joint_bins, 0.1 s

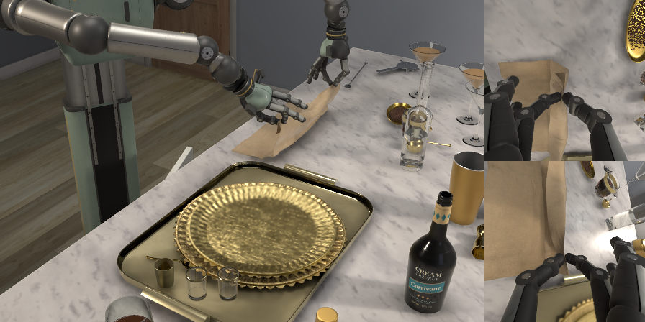R joints 92 -16 -104 64 -34 7 133, 528 365 126, 10 68 -73, 70 47 54, 0, tips 0 -8 145, 23 78 145, 0 7 147, -23 77 145. L joints 7 111 -27 93 -67 19 -59, 368 662 129, 4 2 -100, 87 49 5, 0, tips 0 6 145, 23 -77 145, 0 -12 146, -23 -78 145. Torso joints 810. Camera 1801 -417 861, -77 40 -50, 46 89 0

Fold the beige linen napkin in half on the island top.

128 128 128 128 128 128 128 0 128 123 131 128 127 129 128 134 134 128 128 128 128 128 129 128 128 128 128 0 128 128 128 128 128 128 128 128 128 128 128 128 128
